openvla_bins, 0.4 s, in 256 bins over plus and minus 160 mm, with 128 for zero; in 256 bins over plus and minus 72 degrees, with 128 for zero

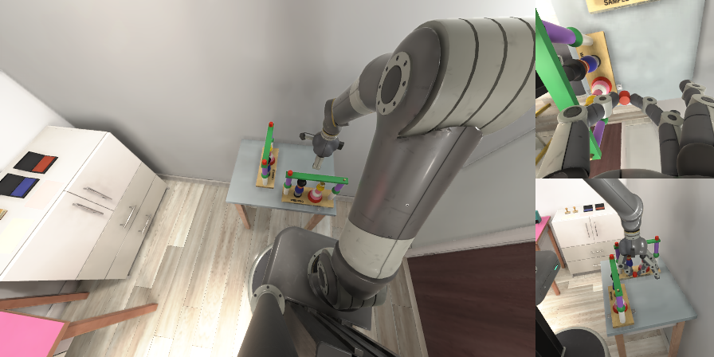R 222 -77 805, 0 47 88, 34 -83 44, 16, tips 0 -21 175, 30 98 175, 0 18 178, -30 95 176. Camera 872, 0 -48 -88

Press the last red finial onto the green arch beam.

165 136 60 128 127 124 2 128 128 128 128 127 128 128 128 128 128 128 128
